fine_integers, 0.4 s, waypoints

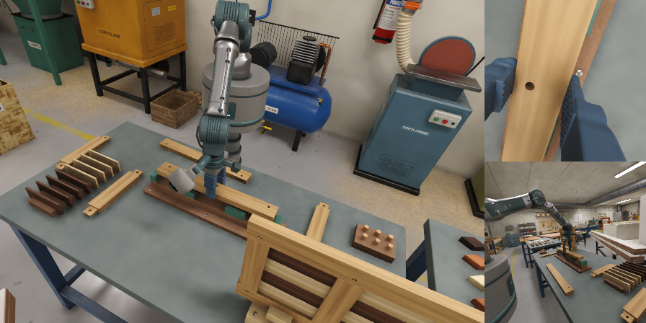R 688 224 865, 0 0 -100, 100 -3 0, 49. Base. Camera 1276 507 1535, -74 -24 -63, -39 92 10
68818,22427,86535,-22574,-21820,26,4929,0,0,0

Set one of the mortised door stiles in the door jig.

68915,22336,85702,-22669,-21717,55,3600,0,-24,-1
